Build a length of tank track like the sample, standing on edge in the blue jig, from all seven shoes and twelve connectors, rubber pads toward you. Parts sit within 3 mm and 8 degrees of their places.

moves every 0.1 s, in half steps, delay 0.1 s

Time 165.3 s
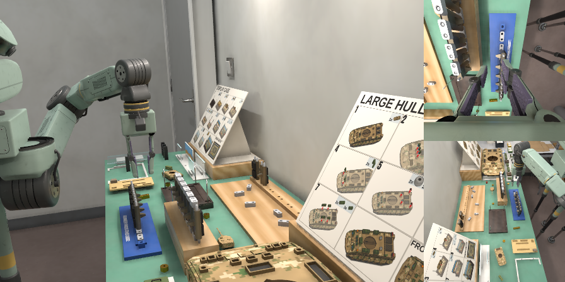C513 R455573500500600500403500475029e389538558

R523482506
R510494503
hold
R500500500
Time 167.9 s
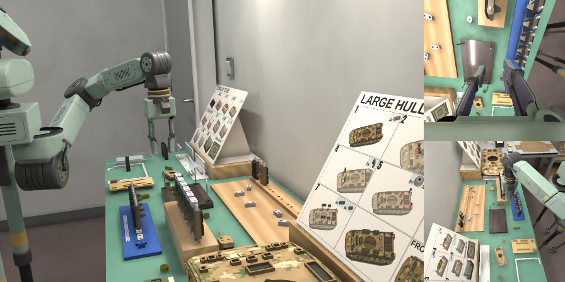C513 R467572542499600499410499456036e395533590

R564508525502414499500e543506495
R564506523502412499500e541502492
R564508523501414498500e543506493
R562508523501416498500e538498489
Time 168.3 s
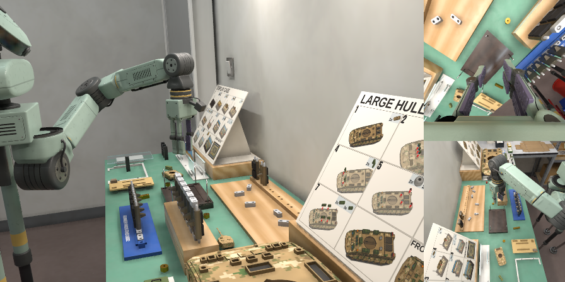C513 R479573547499600500447499415036e403533588

R562508524501414498500e542506490
R562508524502412499500e542508488
R562510523502414499500
R562506523501414498500e542500482
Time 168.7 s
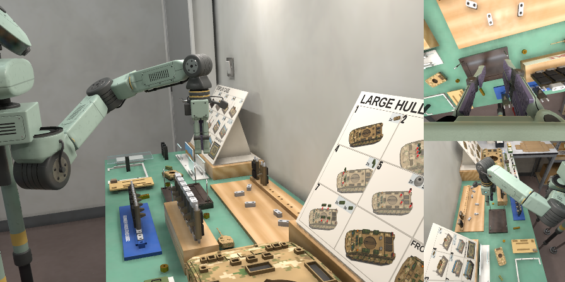C513 R495575553499600500517500401035e414534585

R560506522501414498500e545512485
R562510524502414499500e544506481
R564510523502414499500
R562506523501416498500
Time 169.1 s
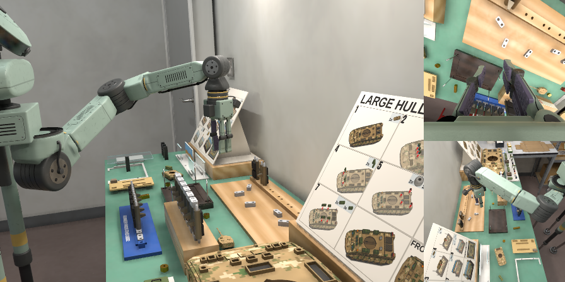C513 R507577557499600500568500426036e422535582

R562508523501414498500
R564510525501414498500
R566510526502416499500
R573510528502422499500
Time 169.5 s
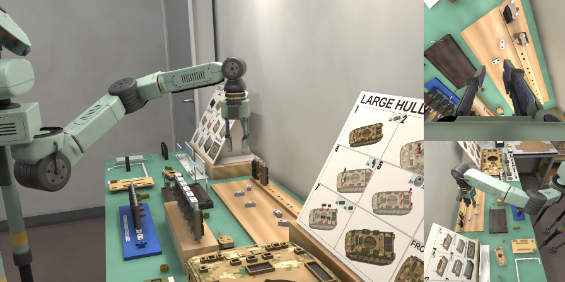C513 R522579563499600499599501489036e436535573

R584518528501444498500
R580528527501472498500
R553536520
R525536509502498499500
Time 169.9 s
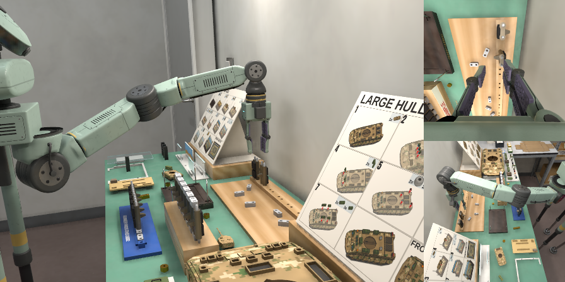C513 R537583569499600499597501524036e450541562

R509522504
R502508501
hold
hold
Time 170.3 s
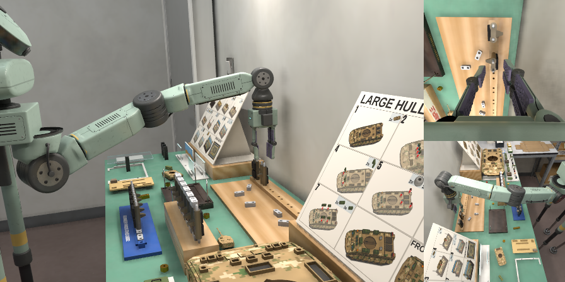C513 R540588570499600500597501525036e452544560

hold
hold
R500512500
R500526500
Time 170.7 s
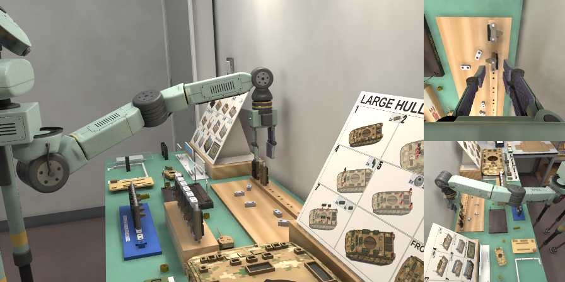C513 R540589570500600500597500525036e452545561

R500538500
R500540500
R500536500
R500530500
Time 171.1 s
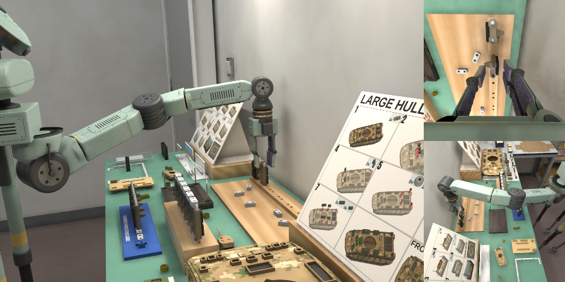C513 R540597570500600500597500525036e451548564

R500516500
R500506500
hold
R500500500500500500464
hold
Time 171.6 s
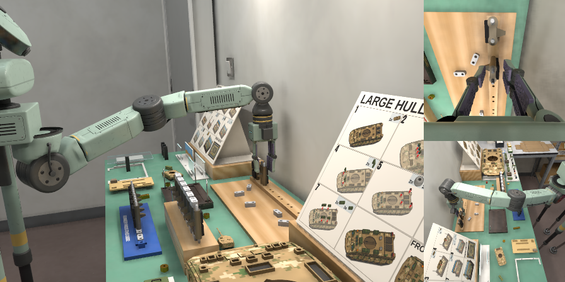C513 R540599570500600500597500525036e451548565

hold
hold
hold
hold
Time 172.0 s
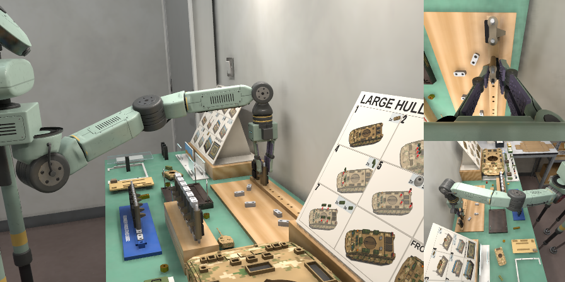C513 R540599570500600500597500525019e451548565

hold
hold
hold
hold
R500482500
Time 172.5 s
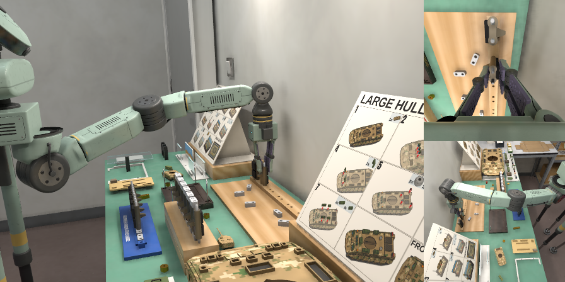C513 R540599570500600500597500525018e451548565

R498464499
R492448492
R484438483500504500500
R462436465500514500500
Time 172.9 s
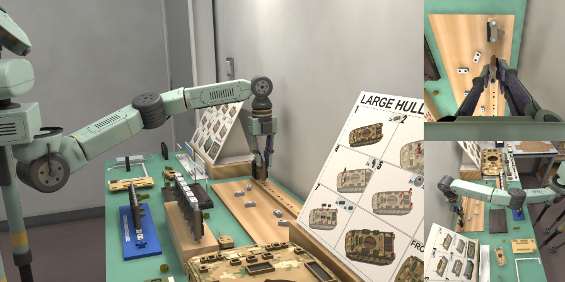C513 R539591569500600500597500525018e449543564

R443440448500528500500
R431442440500548500500
R429446438498566501500
R428452434497578503500e456482528
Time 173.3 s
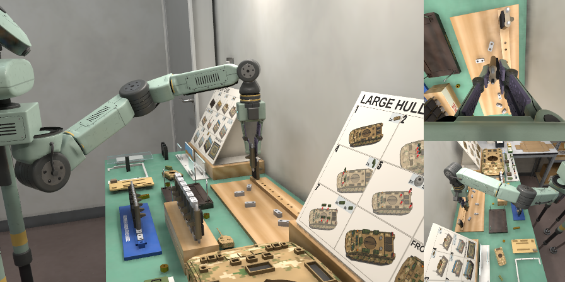C513 R529579559501600501600499503018e440535569

R427454433499582504500e468502529
R425458433499584502500e471504525
R425462433499584502500
R423468430499582502500
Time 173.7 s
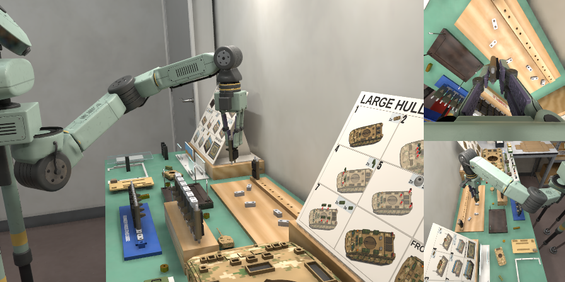C513 R511568543501600501579500439018e429533576

R422472428499584504500
R422476428499582504500
R422480428498582501500
R422486428498584501500e495502505
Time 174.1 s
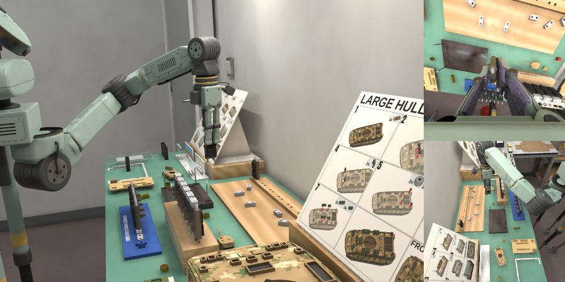C513 R493562527501600501528501404018e426533578

R420492427499584504500e504506501
R418496425499584502500e517516498
R420500425499582502500
R420504427499584504500
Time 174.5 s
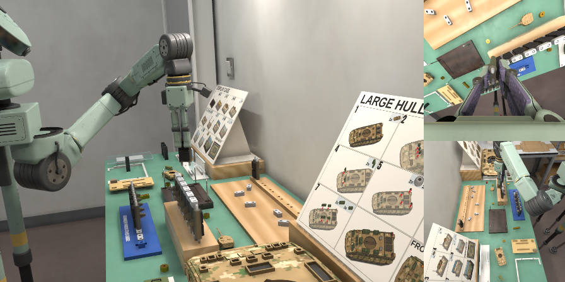C513 R478561513501600501474501403018e426534578

R418506425499586504500
R420510425499584502500
R424518428499578502500e543510472
R434534437499566502500e538510475
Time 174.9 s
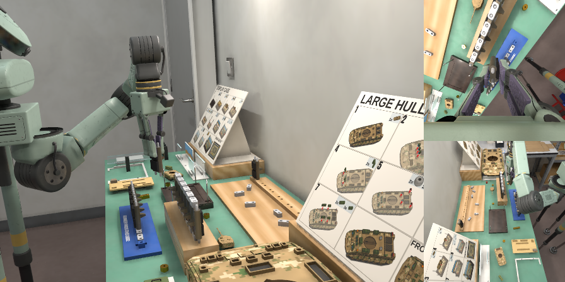C513 R459563494501600501417501444018e437538573

R447548451498550501500
R470568472497532503500
R490584489499516504500e505530512
R499590498499506502500e486514521
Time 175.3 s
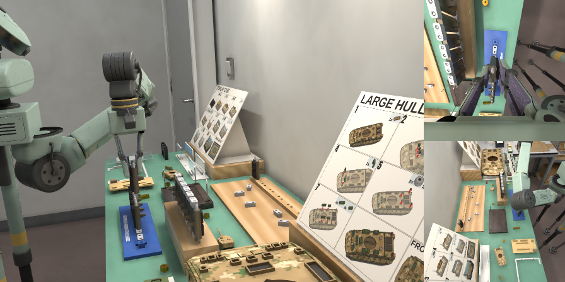C513 R449575486500600501404500473018e442543571

R500584500498502499500e489518520
R500566500
R500546500
R500524500
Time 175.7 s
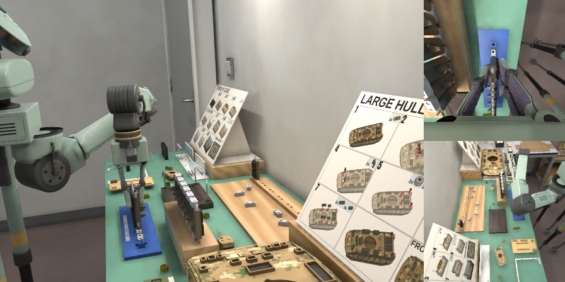C513 R449591486500600500403500475018e441546574

hold
R500500500
hold
hold
R498504508
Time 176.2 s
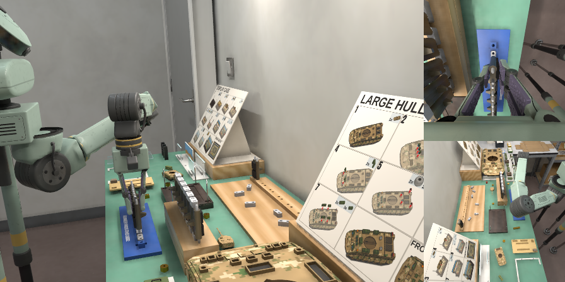C513 R449594486500600500403500474018e441548575

R498510516
R498516514
R498520508
R499520502
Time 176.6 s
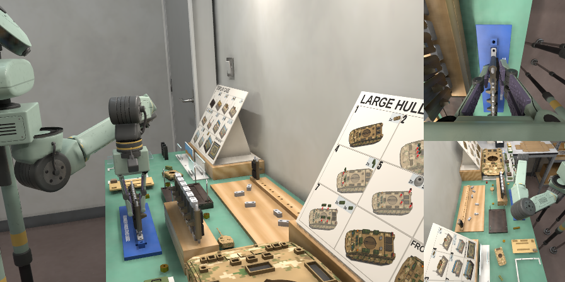C513 R449597488500600500403500474018e439550577

R500518500
R500512500
hold
hold
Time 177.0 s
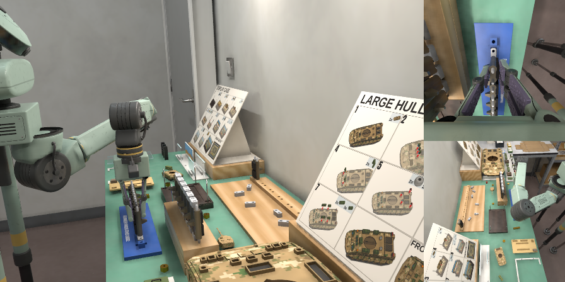C513 R449600488500600500403500474018e439551577

R500502500500500500510
hold
hold
hold
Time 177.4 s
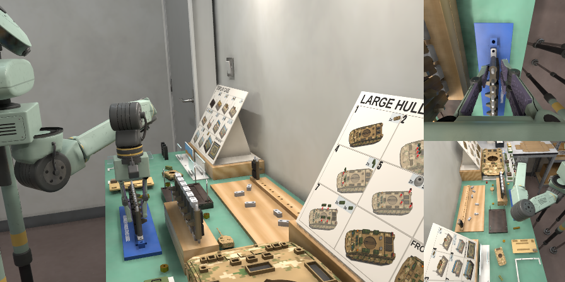C513 R449600488500600500403500474029e439551577

R501490498
R501474498
R501452502
R505432505
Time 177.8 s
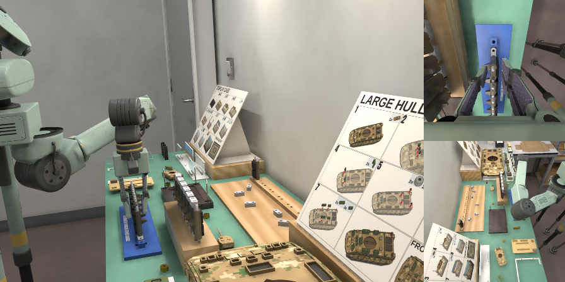C513 R449596488500600500403500474028e439550577

R516422517
R532426535
R548432554502500501507e464480519
R556442564e444462523
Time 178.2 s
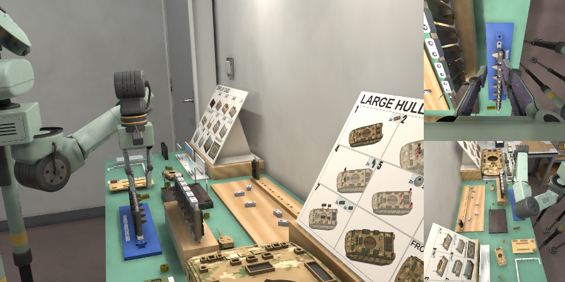C513 R454579494500600500403500475029e436545578

R560452570e451474522
R564462573e468494519
R568472574e465486514
R570478578e470488511
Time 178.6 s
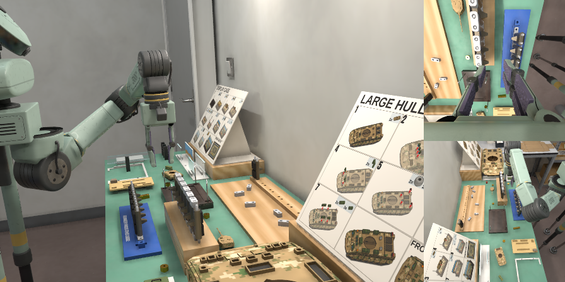C513 R469569511500600500403500475036e425540583

R568486578e483500510
R572494579e480488505
R570500578e485488502
R570500580e499502502
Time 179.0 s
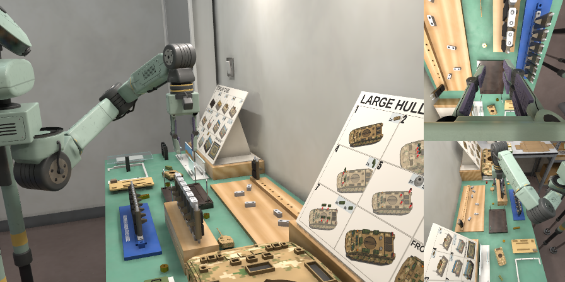C513 R482567526499600500403499474036e422539584

R572506581501502498500e512514501
R570512578
R572514579
R570516578
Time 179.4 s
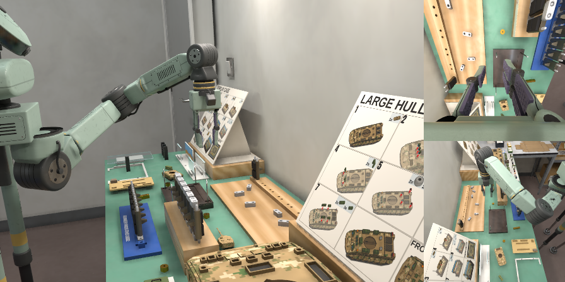C513 R499568546500600499403499475036e425541583

R570518578
R570522578
R569524576
R569526576
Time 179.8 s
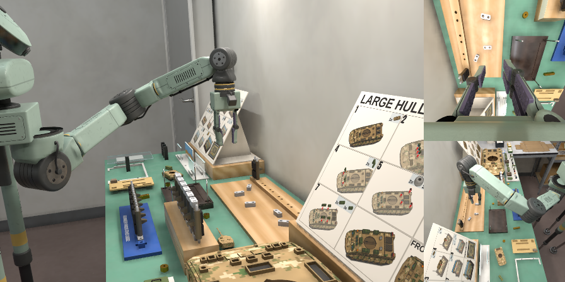C513 R514572563499600499403499475036e432544580

R568528574
R569532576
R568538574
R561544566
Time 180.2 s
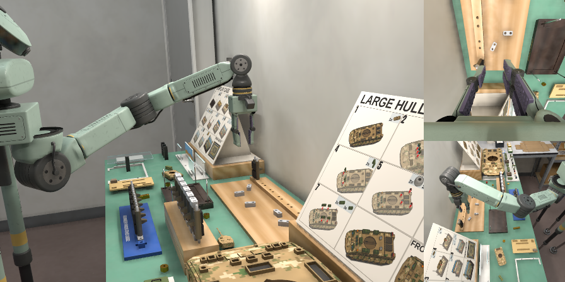C513 R528579579499600499403499475036e444547572

R546546547
R524542525
R510532511
R503516503
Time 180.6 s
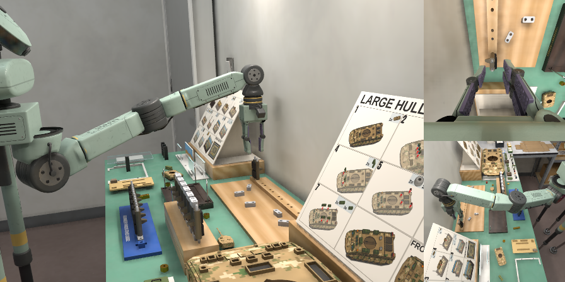C513 R535587586500600499403500475036e450551567

hold
hold
hold
hold
R501512502
